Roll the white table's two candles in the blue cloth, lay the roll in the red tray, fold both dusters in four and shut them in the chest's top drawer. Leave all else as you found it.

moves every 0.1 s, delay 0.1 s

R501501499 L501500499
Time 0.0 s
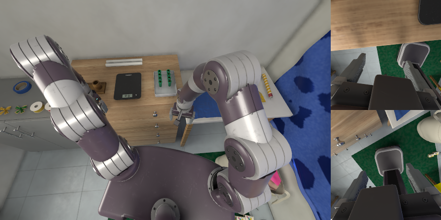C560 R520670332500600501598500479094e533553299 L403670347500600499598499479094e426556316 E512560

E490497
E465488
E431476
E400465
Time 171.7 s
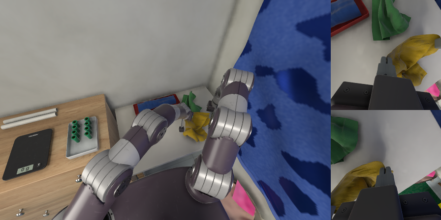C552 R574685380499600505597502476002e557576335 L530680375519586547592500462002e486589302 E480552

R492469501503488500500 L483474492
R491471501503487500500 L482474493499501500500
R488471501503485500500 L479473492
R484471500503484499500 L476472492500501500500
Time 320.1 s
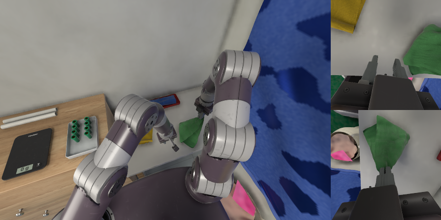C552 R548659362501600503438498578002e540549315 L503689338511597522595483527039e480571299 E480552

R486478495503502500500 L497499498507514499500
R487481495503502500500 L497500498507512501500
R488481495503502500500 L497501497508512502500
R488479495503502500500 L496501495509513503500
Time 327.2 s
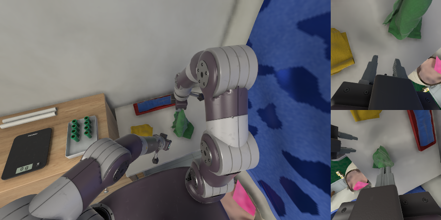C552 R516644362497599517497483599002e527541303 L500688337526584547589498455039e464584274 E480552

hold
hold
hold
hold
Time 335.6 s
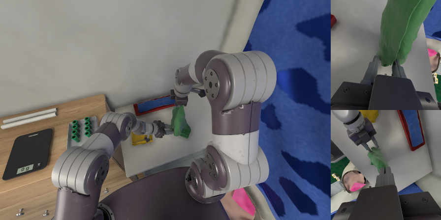C552 R515635362496597524497476597002e528539293 L509694359575559530537500407032e458600308 E480552

hold
hold
hold
hold
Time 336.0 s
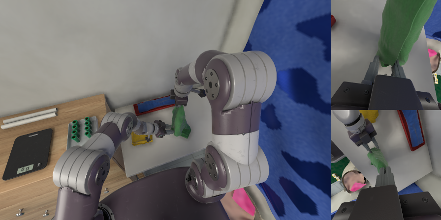C552 R515635362496597524497476597002e529539293 L510694359575559530537500407032e459600308 E480552

hold
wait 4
L500500499500496500500
L499500499500493500500
L499501498500491500500
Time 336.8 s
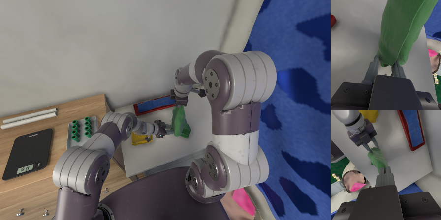C552 R515635362496597524497476597002e529539293 L510693359574559533540500408032e459599307 E480552

L499501499500490500500
L499500500501489500500
L499500501501489500500
L499501501500489500500
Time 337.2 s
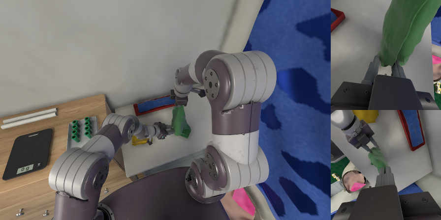C552 R515635362496597524497476597002e529539293 L509693359569559542552500414032e461598304 E480552

L500500501500488499497
L501500502500488499496
L502500504500490500500
L503501506500491500500
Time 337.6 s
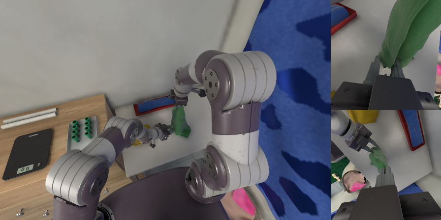C552 R515635362496597524497476597002e528539293 L510694360560559554567500426028e465598301 E480552

L505500507501492500500
L503500503500495500500
L501500500500498500500
hold
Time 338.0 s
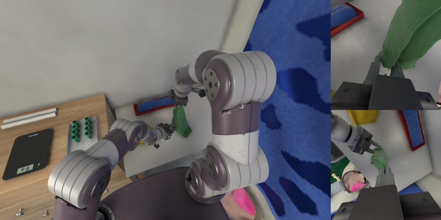C552 R515635362496597524497476597002e528539293 L511693363555559560574500432028e468598299 E480552

hold
hold
hold
hold
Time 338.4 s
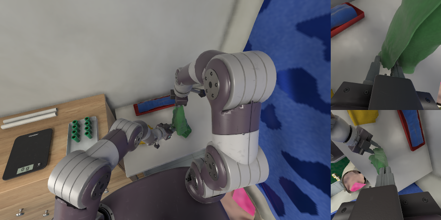C552 R515635362496597524497476597002e528539293 L511693363555559560574500433028e468598299 E480552

hold
hold
hold
hold
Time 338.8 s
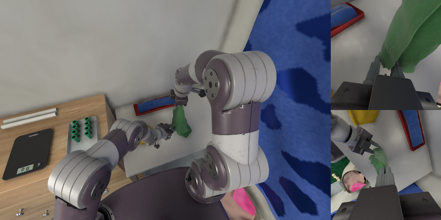C552 R515635362496597524497476597002e528539293 L511693363555559560574500433028e468598299 E480552

hold
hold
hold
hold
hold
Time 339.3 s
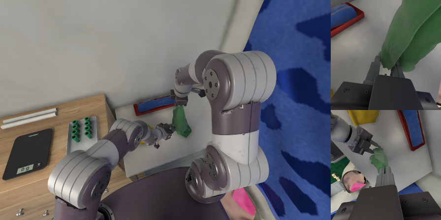C552 R515635362496597524497476597002e528539293 L511693363555559560574500433028e468598299 E480552

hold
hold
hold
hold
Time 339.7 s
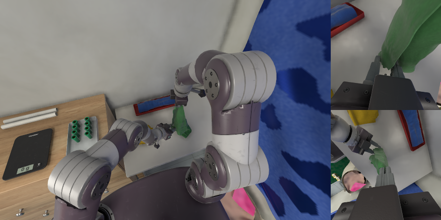C552 R515635362496597524497476597002e528539293 L511693363555559560574500433028e468598299 E480552

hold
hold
L498501500500500500509
L496501501500500500516
L496501502
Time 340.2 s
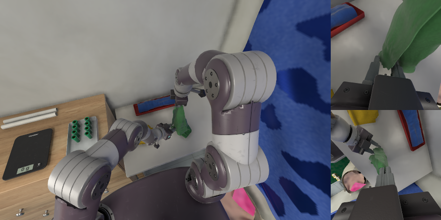C552 R515635362496597524497476597002e528539293 L510694363555559560574500433044e467598300 E480552

L497501503
L499501503500499500500
L502501504
L504501504500499500500
